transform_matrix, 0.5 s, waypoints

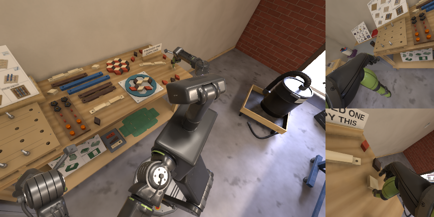R 425 -768 55, 0 -1 -100, 30 -95 1, 29, tips 15 16 124, 15 77 125, 6 44 74, -10 40 66, -21 39 59. L 332 427 284, 1 1 -100, -97 -26 -1, 96, tips 15 12 123, 21 -106 124, 4 -106 125, -13 -107 122, -28 -104 102. Base. Camera 11 356 889, 22 -58 -79, -85 -51 14
right matrix: 0.954 0.301 -0.004 0.425 0.301 -0.954 -0.011 -0.768 -0.007 0.009 -1.000 0.055; gripper: 0.029; thumb: 0.015 0.016 0.124; index: 0.015 0.077 0.125; middle: 0.006 0.044 0.074; ring: -0.010 0.040 0.066; little: -0.021 0.039 0.059
left matrix: 0.255 -0.967 0.007 0.332 -0.967 -0.255 0.006 0.427 -0.004 -0.008 -1.000 0.284; gripper: 0.096; thumb: 0.015 0.012 0.123; index: 0.021 -0.106 0.124; middle: 0.004 -0.106 0.125; ring: -0.013 -0.107 0.122; little: -0.028 -0.104 0.102
base: 0.000 0.000 0.000

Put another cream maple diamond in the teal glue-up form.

right matrix: 0.955 0.296 -0.007 0.427 0.296 -0.955 -0.008 -0.767 -0.009 0.006 -1.000 0.033; gripper: 0.022; thumb: 0.015 0.022 0.124; index: 0.015 0.071 0.125; middle: 0.005 0.044 0.074; little: -0.021 0.040 0.059
left matrix: 0.253 -0.967 0.007 0.333 -0.967 -0.253 0.000 0.428 0.002 -0.007 -1.000 0.284
